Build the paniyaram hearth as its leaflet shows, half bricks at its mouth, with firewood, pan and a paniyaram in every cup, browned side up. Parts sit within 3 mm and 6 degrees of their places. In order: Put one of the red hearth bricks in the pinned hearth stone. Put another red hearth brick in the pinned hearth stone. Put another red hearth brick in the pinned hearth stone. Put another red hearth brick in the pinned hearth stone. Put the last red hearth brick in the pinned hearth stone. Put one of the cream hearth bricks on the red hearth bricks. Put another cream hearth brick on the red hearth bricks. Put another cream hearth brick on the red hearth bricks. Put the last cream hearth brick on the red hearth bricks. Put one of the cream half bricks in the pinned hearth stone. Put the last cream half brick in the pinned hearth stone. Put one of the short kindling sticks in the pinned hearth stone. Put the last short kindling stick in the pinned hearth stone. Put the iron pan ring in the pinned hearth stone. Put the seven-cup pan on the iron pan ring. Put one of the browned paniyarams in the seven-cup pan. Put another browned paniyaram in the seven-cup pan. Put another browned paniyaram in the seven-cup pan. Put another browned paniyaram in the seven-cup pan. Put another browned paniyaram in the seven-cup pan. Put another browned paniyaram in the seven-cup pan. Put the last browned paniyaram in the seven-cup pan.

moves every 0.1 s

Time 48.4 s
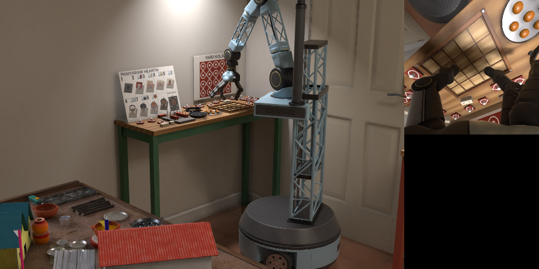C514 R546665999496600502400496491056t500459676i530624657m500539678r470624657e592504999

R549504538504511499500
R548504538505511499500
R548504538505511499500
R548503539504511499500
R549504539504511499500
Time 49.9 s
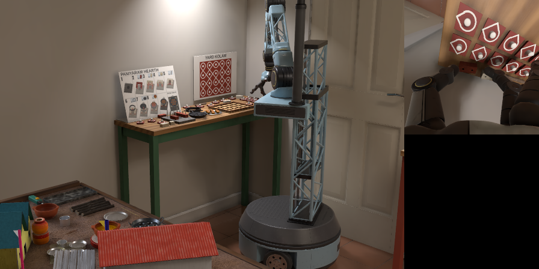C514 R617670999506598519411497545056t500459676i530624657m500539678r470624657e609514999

R504500503
hold
hold
hold
hold
R506506505
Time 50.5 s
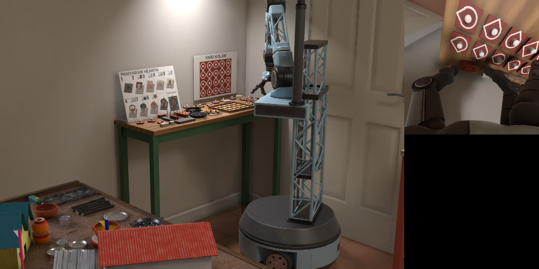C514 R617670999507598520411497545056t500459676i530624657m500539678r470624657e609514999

R511513510
R509519508
R503519503t500502500m500498500
R501512500t500505500m500495500
hold
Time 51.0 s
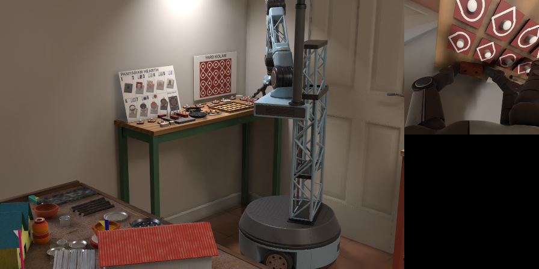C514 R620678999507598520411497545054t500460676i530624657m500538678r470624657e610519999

Rt500505500m500495500
Rt500505500m500495500
R499500500500501500500t500502500m500496499
Rt500503499i500494505m500493498r500496504
Ri500493506r500493506
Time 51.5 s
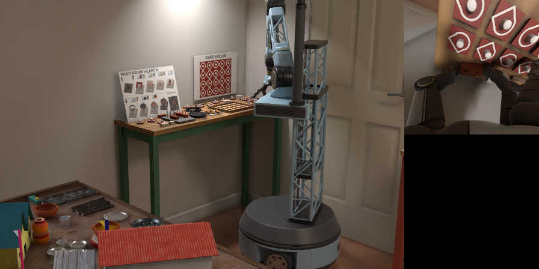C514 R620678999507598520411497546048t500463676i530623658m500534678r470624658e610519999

Rt500505499i500492506m500493499r500493506
Ri500492506r500493506
Ri500492506r500494505
Ri500492505
R500498500i500492505r500498501
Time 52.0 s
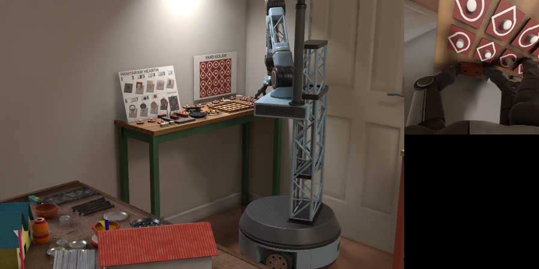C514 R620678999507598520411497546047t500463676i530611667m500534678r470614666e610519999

R500487500
R497474500500499500500
R481470501500494500500
R462475503500489500500
R447488504500486500500
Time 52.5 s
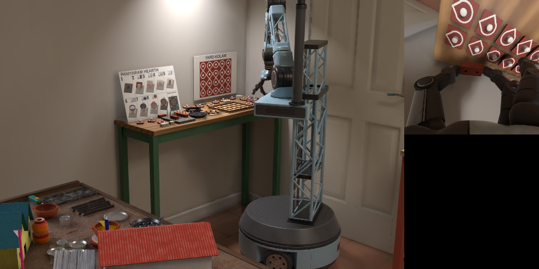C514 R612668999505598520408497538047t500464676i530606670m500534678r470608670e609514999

R439499504500485500500
R436505504500484500500
R436505504500484500500
R437504504500484500500
R437504504500483501500
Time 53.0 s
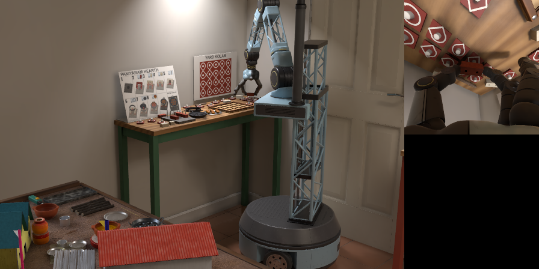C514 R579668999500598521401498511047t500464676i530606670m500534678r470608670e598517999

R439507504500484501500
R446508503500486501500
R465514501500491501500
R486517501501496501500
R498518500
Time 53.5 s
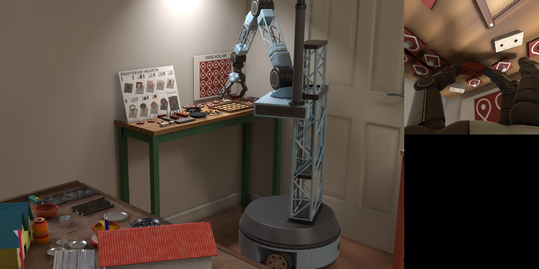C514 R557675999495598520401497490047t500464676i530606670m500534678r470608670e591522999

R500514500
R500508499500500500500
hold
hold
hold
Rt500502500m500496499r500503498
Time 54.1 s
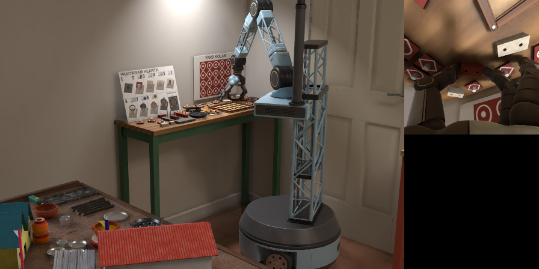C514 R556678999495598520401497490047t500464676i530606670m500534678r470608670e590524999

Rt500499500m500499500r500501500
Rm500501500
Rt500499500
Rt500499500m500501500r500499500
Rt500498500m500501500r500501500
Rt500495500m500504500
Rt500494500r500501500
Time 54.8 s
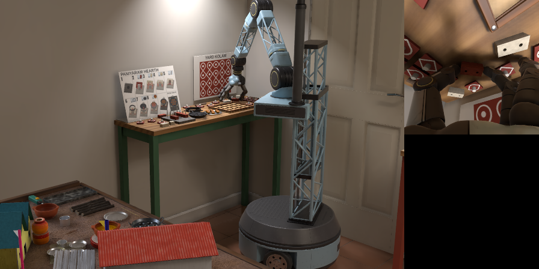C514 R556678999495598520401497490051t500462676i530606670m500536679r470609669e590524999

Rt500494500
Rt500495500
hold
hold
R500494500
R500484500t500499500
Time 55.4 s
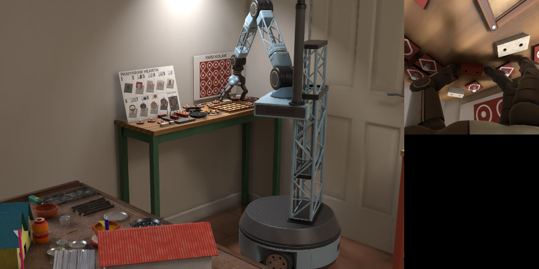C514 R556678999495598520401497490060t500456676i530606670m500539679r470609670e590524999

R501480500499495500500t500503500i500519486m500496499r500516487
R502485501497485500500t500507500m500492499
R502493502496475500500t500511500i500516488m500489499
R502498502495466499500t500512500m500490500
R501499501495462498500t500511500m500496500
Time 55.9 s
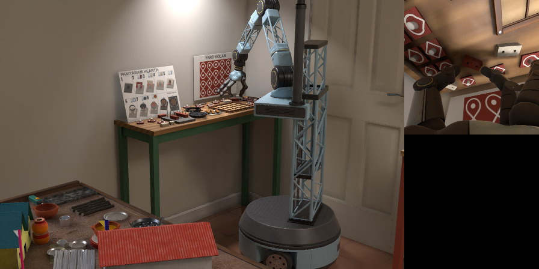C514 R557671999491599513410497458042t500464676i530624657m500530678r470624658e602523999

R500500502495461498500t500505500m500496500
R500500502495461497500t500501500m500500501
R501499502495460496500t500502499i500498502m500495499r500498502
R501499501496461496500t500501500i500501500m500499500r500501500
R501500500497463496500i500500501m500497499r500499500
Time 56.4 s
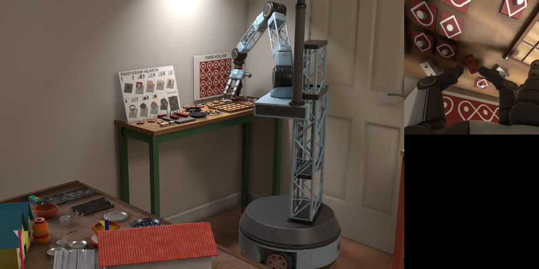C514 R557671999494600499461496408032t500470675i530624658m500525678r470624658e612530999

R500500500498468496500t500503500i500496504m500495499r500497502
R500500500499476496500t500501500i500500499m500501500r500500499
R500500500499485498500t500502500i500499500m500497500r500503498
Rt500500501i500503497m500503501
R500500500500499500500
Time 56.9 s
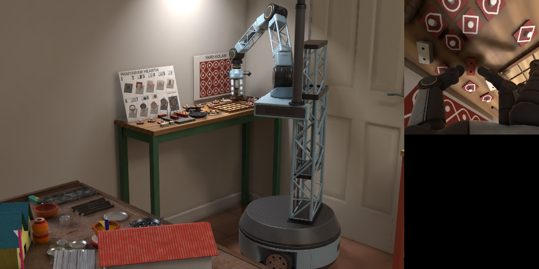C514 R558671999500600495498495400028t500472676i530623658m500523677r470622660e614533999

Rr500503497
hold
hold
R499508500
R499515499
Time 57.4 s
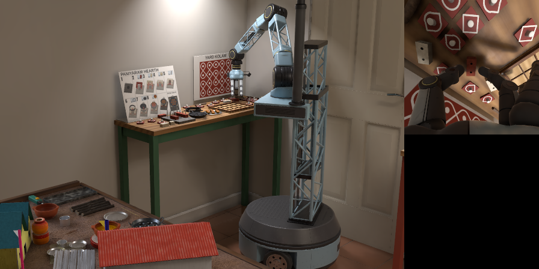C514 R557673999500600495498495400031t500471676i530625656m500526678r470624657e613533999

R499519499
R500516500t500503499m500498500
R500509500t500506499m500495500
hold
Rt500505500m500495500
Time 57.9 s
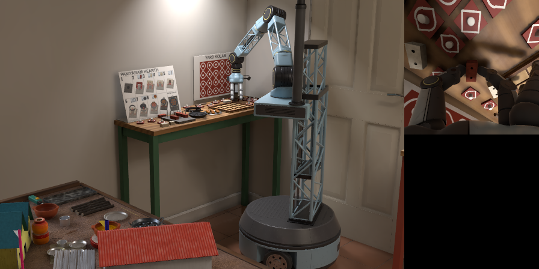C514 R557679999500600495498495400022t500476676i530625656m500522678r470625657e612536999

Rt500504500m500495500
Rt500501500i500499501m500497499
Rt500503499i500495504m500494498r500494505
Ri500493506r500493506
Rt500505499i500493506m500493498r500493506
Ri500493506r500492506
Ri500492506r500492506
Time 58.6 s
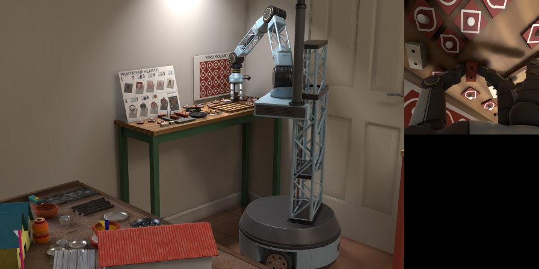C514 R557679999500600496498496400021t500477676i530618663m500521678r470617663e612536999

Ri500492506r500492506
Ri500493505r500493505
Ri500494504
R500499499
R499487498
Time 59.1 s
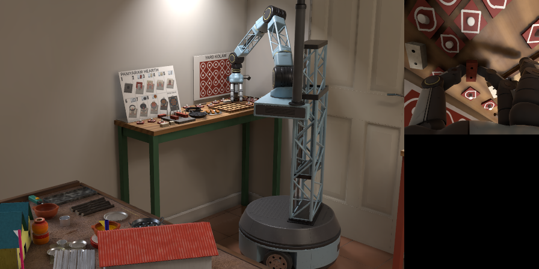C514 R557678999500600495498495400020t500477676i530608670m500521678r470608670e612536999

R496474494500501500500
R484473479500503500500i500498501r500499500
R470481461500506500500
R461489451500508499500
R460492448500508499500r500499501
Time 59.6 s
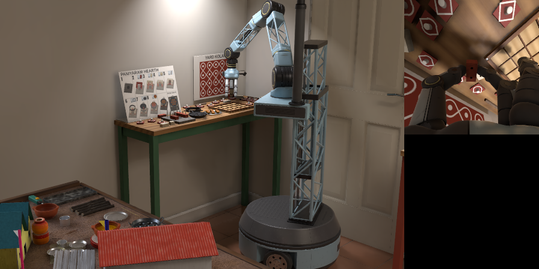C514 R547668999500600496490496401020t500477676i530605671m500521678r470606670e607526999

R460495448499508500500
R460495448499508500500
R460495448499508500500
R460495447500508500500
R460495448500508500500
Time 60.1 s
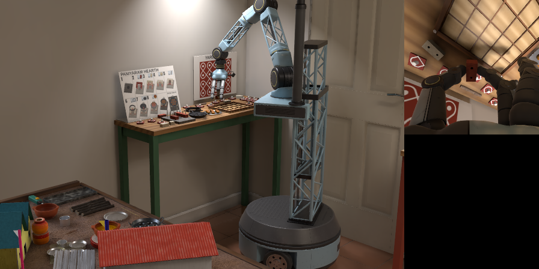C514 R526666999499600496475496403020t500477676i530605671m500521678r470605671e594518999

R460494448499508500500
R460495448499508500500
R460495448500508501500
R460495447500508501500
R460495448499508500500
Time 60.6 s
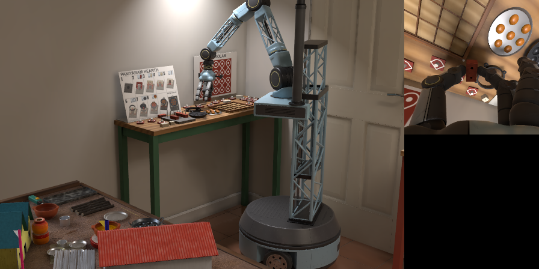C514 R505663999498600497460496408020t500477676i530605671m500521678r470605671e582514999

R460495449499507500500
R460495448499507500500
R460494448500508500500
R460495448500508500500
R460496448500508501500
